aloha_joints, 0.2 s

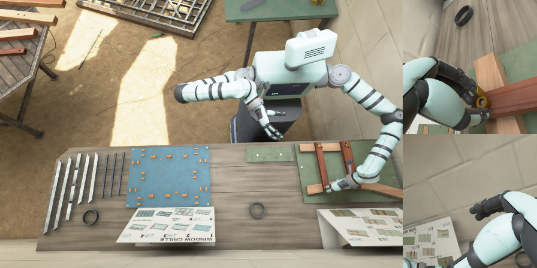R joints 75 90 -16 138 -114 66 -70, 375 -116 1337, 23 91 -35, 97 -25 -1, 81, tips 13 -10 103, 18 89 104, 3 90 105. L joints 74 64 -73 85 124 -55 -21, 561 214 936, 0 2 -100, -47 88 2, 17, tips 15 -24 105, 20 -55 106, 5 -53 105. Torso joints 262. Base. Camera 707 -389 2136, -36 -4 -93, 1 100 -5
[1.284, 1.115, -1.277, 1.475, 2.157, -0.957, -0.370, 0.21, 0.015, -0.024, 0.105, 0.020, -0.055, 0.106, 0.005, -0.053, 0.105, 1.309, 1.571, -0.284, 2.410, -1.991, 1.148, -1.229, 1.00, 0.013, -0.010, 0.103, 0.018, 0.089, 0.104, 0.003, 0.090, 0.105, 0.262, 0.000, 0.000, 0.000]

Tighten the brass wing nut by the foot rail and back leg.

[1.268, 0.966, -1.164, 1.199, 2.485, -1.391, -0.824, 0.03, 0.009, -0.027, 0.104, 0.020, -0.051, 0.105, 0.005, -0.053, 0.105, 1.306, 1.572, -0.282, 2.411, -1.989, 1.146, -1.229, 1.00, 0.013, -0.010, 0.103, 0.018, 0.089, 0.104, 0.003, 0.090, 0.105, 0.262, 0.000, 0.000, 0.000]
